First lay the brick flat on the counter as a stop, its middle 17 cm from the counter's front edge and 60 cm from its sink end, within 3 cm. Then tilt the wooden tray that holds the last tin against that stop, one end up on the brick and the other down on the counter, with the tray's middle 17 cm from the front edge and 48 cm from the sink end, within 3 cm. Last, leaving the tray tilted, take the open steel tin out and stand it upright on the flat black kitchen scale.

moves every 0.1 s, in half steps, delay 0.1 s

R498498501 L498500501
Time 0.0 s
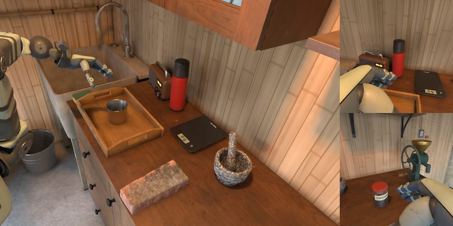C537 R481611282528565571595490472080t513490603i518589604m503590605r489590602e391589210 L450601427569564466458497409081t513510603i518411604m503411605r489410602e408558360

Lt500501500i500498500
Lt500507497i500492496m500495498r500498499
Lt500513493i500486492m500490494r500492496
Lt499517489i500481487m500483488r500488493
Lt500515488i500485489m500487490r500483488
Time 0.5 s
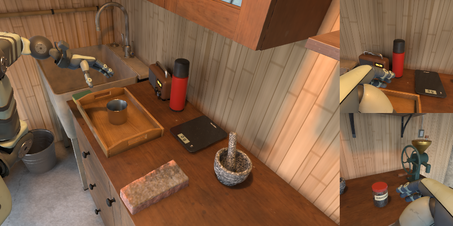C537 R481611282528565571595490472080t513490603i518589604m503590605r489590602e391589210 L450601427569564466458497409081t513519599i518403601m503404601r489405600e408558360

Lt500508493i500491492m500491493r500487490
Li500496495m500494495r500492493
Lt500501498m500496497r500496497
Li500499499
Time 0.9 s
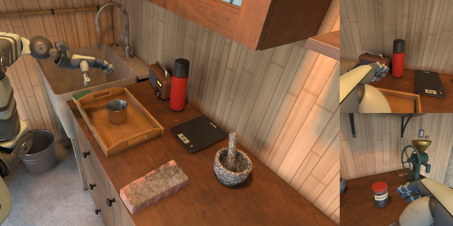C537 R481611282528565571595490472080t513490603i518589604m503590605r489590602e391589210 L450601427569564466458497409081t513530590i518391590m503391592r489390589e408558360

L503506493504506500500r500499499
L513516483512518500500
L526528470519530500500e487496506
L538538460526542500500e491496513
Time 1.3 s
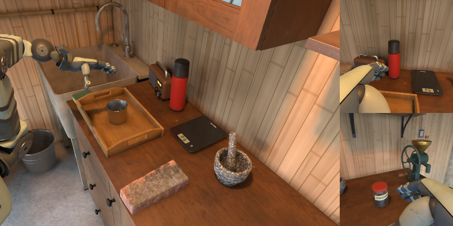C537 R481611282528565571595490472080t513490603i518589604m503590605r489590602e391589210 L453603424566566464451502413081t512531589i518390590m503390591r489389588e409558360

L543544452531548500500e503498520
L546548450532550502500e502498522
L547548447533552500500e509498525
L546548445533554500500e510498527
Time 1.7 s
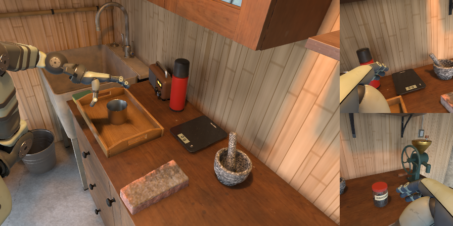C537 R481611282528565571595490472080t513490603i518589604m503590605r489590602e391589210 L462613414552575459424518437081t512531589i518390590m503390591r489389588e408557364

L546550445533554500500e517502527
L547548447533552500500e532506520
L547550447533552500500e532508518
L548548444533552500500e531508516
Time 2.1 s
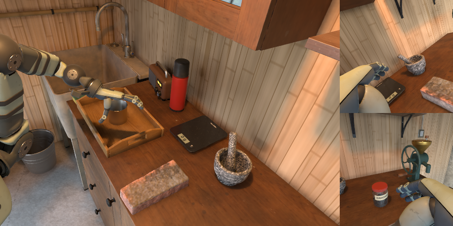C537 R481611282528565571595490472080t513490603i518589604m503590605r489590602e391589210 L472624402536585462407529477081t512531589i518390590m503390591r489389588e412558369

L545548444533552500500
L544548446533552500500
R497500499 L546548445533552500500e542518500
L548548444533552500500e541520493
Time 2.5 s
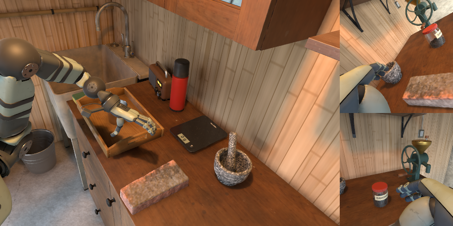C537 R481611282528565571595490472080t513490603i518589604m503590605r489590602e391589210 L481633392524593472406529515081t512531589i518390590m503390591r489389587e420560371

L543546445533552500500
L543550445533552500500
L543548445531550500500e543526482
L541546449529548501500e537526484
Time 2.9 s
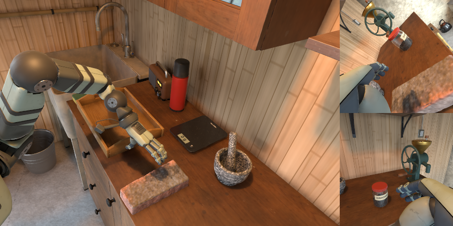C537 R481611282528565571595490472080t513490603i518589604m503590605r489590602e391589210 L492645379515598491422518560081t512531589i518390590m503390591r489389587e430566367

L533536458525540499500
L523526469519528500500
L513514483512516500500
hold
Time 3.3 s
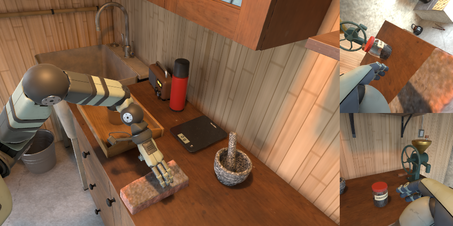C537 R481611282528565571595490472080t513490603i518589604m503590605r489590602e391589210 L499652371514599502439507579081t512531589i518390590m503390591r489389587e437571363

L498500501
hold
hold
hold
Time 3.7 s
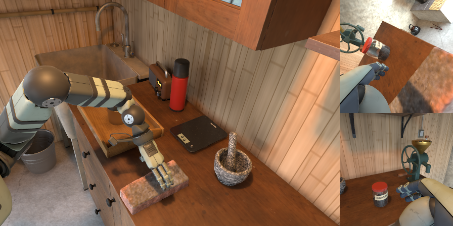C537 R481611282528565571595490472080t513490603i518589604m503590605r489590602e391589210 L500653371514599504441505581081t512531589i518390590m503390591r489389587e437571362

hold
L497498502
hold
hold
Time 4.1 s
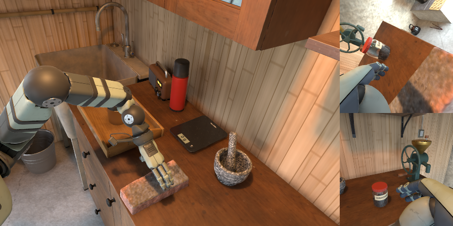C537 R481611282528565571595490472080t513490603i518589604m503590605r489590602e391589210 L500653371514599504441505581081t512531589i518390590m503390591r489389587e437571362

L497498499
hold
L500502500t500499502i500502502m500502502r500502502
L508516497500502500500t500497503i500503502m500501501
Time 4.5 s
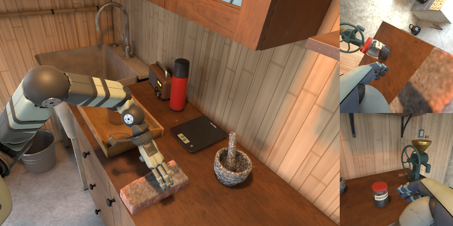C537 R481611282528565571595490472080t513490603i518589604m503590605r489590602e391589210 L499653371514599504441505581081t512531589i518390590m503390591r489389587e437571362

L516532495500504500500t500492506i500506504m500503502
L511544495t500499501i500502501m500501500
L503546498t500502499i500499500m500500501
L498542501i500498498
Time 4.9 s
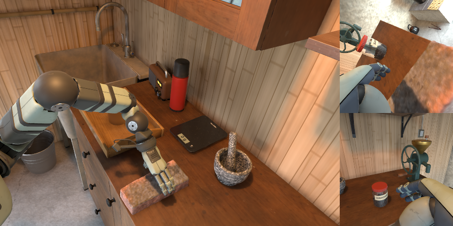C537 R481611282528565571595490472080t513490603i518589604m503590605r489590602e391589210 L502660370514599504443505582081t512527593i518394593m503392592r489391589e441575363

L497532502
hold
L498504501i500499500
hold
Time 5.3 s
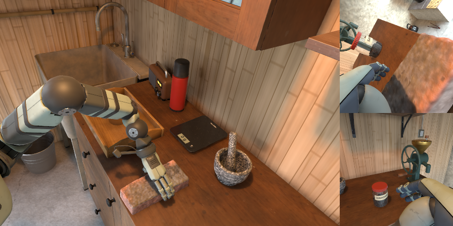C537 R481611282528565571595490472080t513490603i518589604m503590605r489590602e391589210 L502666370514599504443505582081t512529591i518393591m503391593r489391589e445578364

hold
Lt500498501i500502502m500503502r500503502
Lt500496503i500506504m500506504r500505504
Li500507504m500506504r500505504
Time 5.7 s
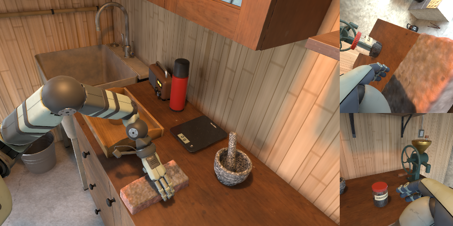C537 R481611282528565571595490472080t513490603i518589604m503590605r489590602e391589210 L502666370514599504443505582081t512529591i518392592m503392593r489391590e445578364

Lt500497503i500506504m500506504r500505504
Lt500498502i500504503m500505504r500505504
Lt500498501m500505503r500505504
Lt500497502i500504503m500505504r500506504
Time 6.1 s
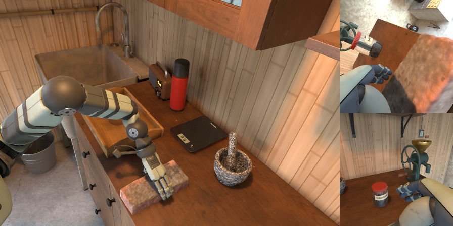C537 R481611282528565571595490472080t513490603i518589604m503590605r489590602e391589210 L502666370514599504443505582081t513525595i518400597m503400599r489399596e445578364

Lt500497502i500504503m500505503r500507504
Lt500497502i500504503m500505503r500507503
Lt500497502i500505503m500506503r500506503
Lt500496502i500506503m500505502r500505502
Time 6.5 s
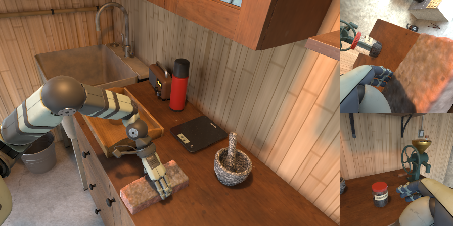C537 R481611282528565571595490472080t513490603i518589604m503590605r489590602e391589210 L502666370514599504443505582081t513521597i518403600m503405603r490406600e445578364

Lt500496502i500506503m500505501r500504501
Lt500496503i500505503m500505501r500504501
Lt500495503i501500500r500505500
Lt500495503i500500499m500505501r500506500
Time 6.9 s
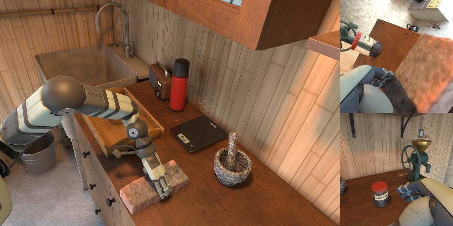C537 R481611282528565571595490472080t513490603i518589604m503590605r489590602e391589210 L502666370514599504443505582081t512517600i518408603m503412605r490412602e445578364

L497500502t500497501m500501500r500501500
Lt501482505i500510503m500503500r500503501
Lt501469507i500517505m500506501r500505501
Lt502459507i500521505m500510501
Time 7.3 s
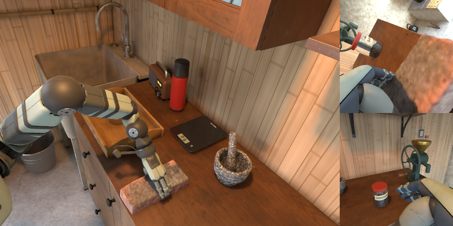C537 R481611282528565571595490472080t513490603i518589604m503590605r489590602e391589210 L502665369514599504443505582081t512519599i517408603m503413605r489413602e445577363

Lt502466507i500518505m500509501
Lt501470505r500506501
hold
L498504501500500500500t500469505m500509500r500507501
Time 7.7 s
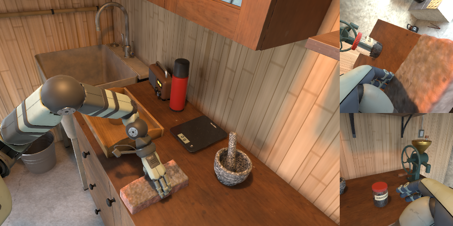C537 R481611282528565571595490472080t513490603i518589604m503590605r489590602e391589210 L502665370514599504443505582081t513515602i517410604m503414606r489413602e444577364

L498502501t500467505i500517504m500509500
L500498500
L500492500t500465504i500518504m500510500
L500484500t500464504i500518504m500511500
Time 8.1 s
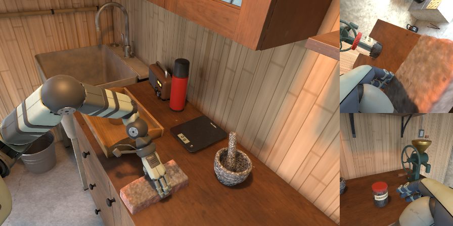C537 R481611282528565571595490472080t513490603i518589604m503590605r489590602e391589210 L502665370514599504443505582081t513515602i517411604m503413606r489413602e444577364

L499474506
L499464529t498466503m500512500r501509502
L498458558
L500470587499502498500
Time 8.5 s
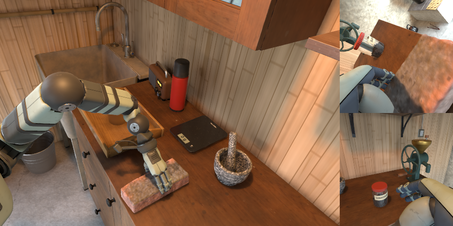C537 R481611282527565571595490472080t513490603i518589604m503590605r489590602e391589210 L502661373514599503443505582081t515508604i518413605m504414605r490414602e443576365

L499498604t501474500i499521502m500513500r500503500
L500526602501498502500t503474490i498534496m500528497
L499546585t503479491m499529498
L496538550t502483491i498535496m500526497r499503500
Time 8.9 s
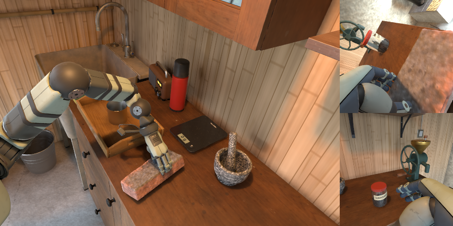C537 R481611281528565571595490472080t513490603i518589604m503590605r489590602e391588210 L503658387516599501446508584043t514475604i519417605m504420605r490419603e444576379

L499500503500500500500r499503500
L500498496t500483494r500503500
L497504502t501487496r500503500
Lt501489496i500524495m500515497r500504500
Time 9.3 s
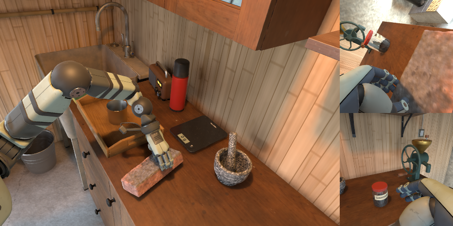C537 R482611282527565571596490472080t513490603i518589604m503590605r489590602e392589210 L504657387517599501447508584026t515469601i518429606m503432606r490422603e444576380

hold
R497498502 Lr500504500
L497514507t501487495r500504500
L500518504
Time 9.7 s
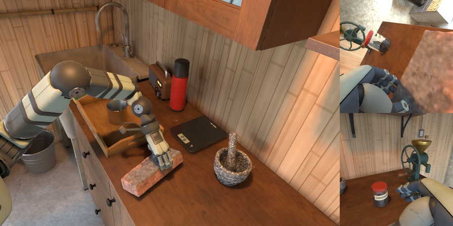C537 R481611282528565571595490472080t513490603i518589604m503590605r489590602e391589210 L504657387517599502447508584026t514470601i518431606m503434606r490426603e444576380

L502520503t501487495r500504499
L501520502
L501520502r500504499
L501520502r500504500
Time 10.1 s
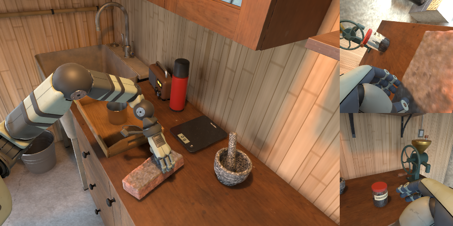C537 R481611281528565571595490472080t513490603i518589604m503590605r489590602e391589210 L506659385516599502446507584025t514469601i518431606m503434606r490431602e445577379

L501520502
L499518503t501490497m501513496r500504500
L498510501t500492497i499517495m500511497r500504500
Lt500494498i499511498m500508499r500504500
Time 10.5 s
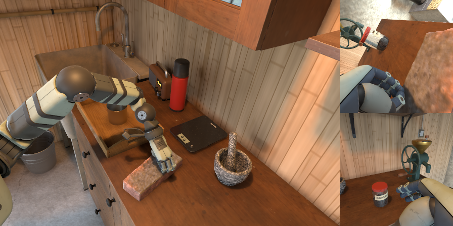C537 R481611282527565571595490472080t513490603i518589604m503590605r489590602e391589210 L507661385517599501446508584000t515458597i518449602m504447603r490435602e446579379

L498506501t500494498m500507499r500504500
Lt501493497i500511497m500505500r500504500
Lt502491496i500511496m500504499r500504500
Lt502490496i500512496m500504500r500503500
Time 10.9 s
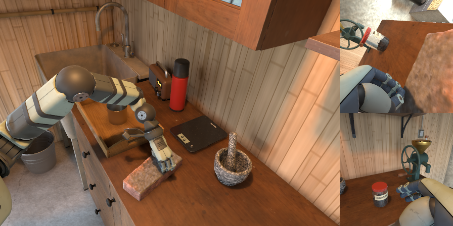C537 R481611282528565571595490472080t513490603i518589604m503590605r489590602e391589210 L507661384517599501446508584000t514458598i517453603m503455602r490441602e446579379

L498500501500500500500t502490495m500504499r500503499
Lm501504499r500503499
Lt502489494i499513495m501504499r500503500
Lt502489493i499513495m500504499
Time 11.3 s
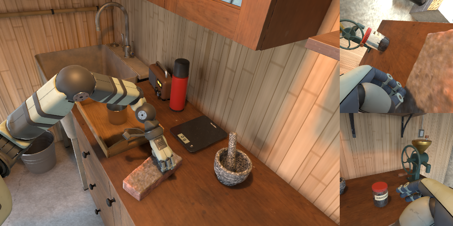C537 R481611282528565571595490472080t513490603i518589604m503590605r489590602e391589210 L508661385517599501446509584000t514457598i518453604m504458602r490444601e446579379

Lm500504499
Lt500496497i500508497m500502500r500501500
Lt498516505i501494503m500496503r500499501
Lt498512505i501497503m500499503r500502501
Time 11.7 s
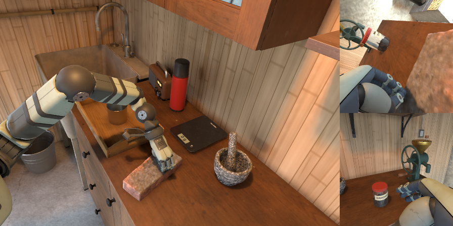C537 R481611282528565571595490472080t513490603i518589604m503590605r489590602e391589210 L508661385517599501446509584000t514458598i518454604m504459603r490446601e446579379

Li501499502r500504501
L497504499t500508501i500493501m500492500r500503500
L497498499t500508501i500487501m500488500r500498500
L497492499t500510501i500482500m500486500r500493500
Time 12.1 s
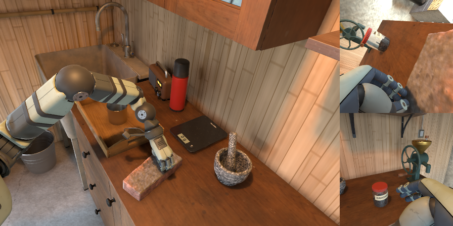C537 R481611282528565571595490472080t513490603i518589604m503590605r489590602e391589210 L507660385517599501446508584005t512472603i518453605m504454605r490449602e446579379

L494488501500494500500t500511501i499484499m500488500r500491500
L489490502501490502500t500511501i500490499m500489500r500490500
L487494501501488502500t501511500i500493500m500489500r500489500
L487498501501488502500t501511500i500493500m500489500r500488500
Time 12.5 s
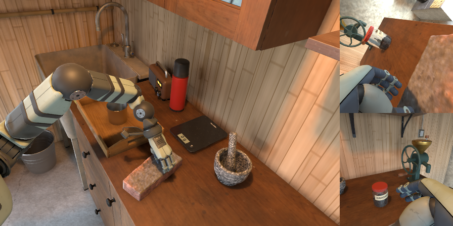C537 R481611282528565571595490472080t513490603i518589604m503590605r489590602e391589210 L506659385516599502442508581036t512484604i518434605m504438605r490438603e445577378

L487498501501488502500t501511500i500492500m500489500r500488500
L488500500503488501500t500511500i500490500m500489500r500489500
L488500500502488499500t500511500i500489500m500488500r500489500
L487498501500486500500t500511500i500491500m500488500r500489499
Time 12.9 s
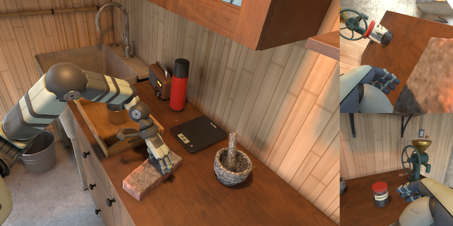C537 R481611282528565571595490472080t513490603i518589604m503590605r489590602e391589210 L504659385515599504435506576061t513497604i518423606m503424605r490423603e443575374

L487498501501486502500t500511499i500492499m500489500r500489499
L487498501501488502500t500511497i500490497m500489498r500489498
L488500503501488502500t500511495i500488495m500489496r500489496
L488500503501488502500t500511494i500488493m500489494r500490495
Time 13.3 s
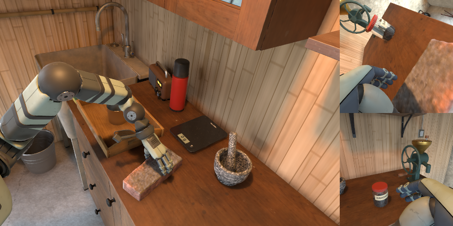C537 R481611282528565571595490472080t513490603i518589604m503590605r489590602e391589210 L502659385514599506428506569081t513511603i518411604m503410605r490409601e441573371

L489498502501488502500t499511494i500488493m500489493r500491495
L491498501500490500500t499511493i500488492m500489492r500491494
Lt500509494i500490493m500490493r500492494
Lr500492494
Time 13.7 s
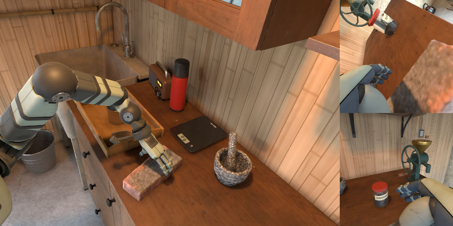C537 R481611282528565571595490472080t513490603i518589604m503590605r489590602e391589210 L500659386512599507423505564081t512523596i518398596m503398597r490399596e439572368

Lt501503497
hold
hold
Lt500501499
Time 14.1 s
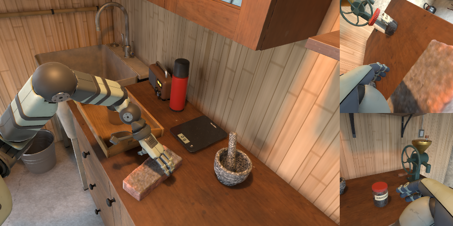C537 R481611282528565571595490472080t513490603i518589604m503590605r489590602e391589210 L500659386513599507423505563081t513529592i518392592m503391593r489391590e439572368

hold
hold
hold
L497514499
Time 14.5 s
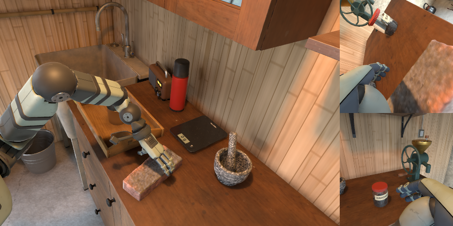C537 R481611282528565571595490472080t513490603i518589604m503590605r489590602e391589210 L500659386513599507423505564081t513530591i518392592m503391593r489391590e439572368

L497528499
L497534499
L497530499
L497518499502500499500
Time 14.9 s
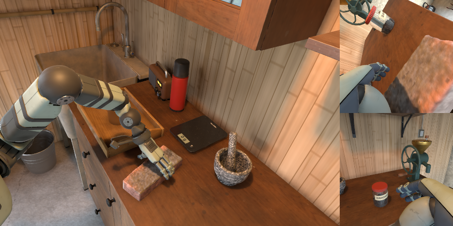C537 R481611282528565571595490472080t513490603i518589604m503590605r489590602e391589210 L500664385512599507423505564081t513530591i518392592m503391593r489391590e442574369

hold
hold
R497498499
Lt500498502i500502502m500502502r500503502
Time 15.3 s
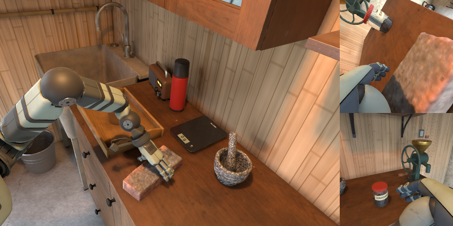C537 R481611282528565571595490472080t513490603i518589604m503590605r489590602e391589210 L500666385513599508423505564081t513530591i518392592m503391593r489391590e443575368

Lt500495504i500506504m500505504r500506504
Li500506505m500506504r500506504
Li500506504m500506504r500505504
Li500505504m500505504r500504503
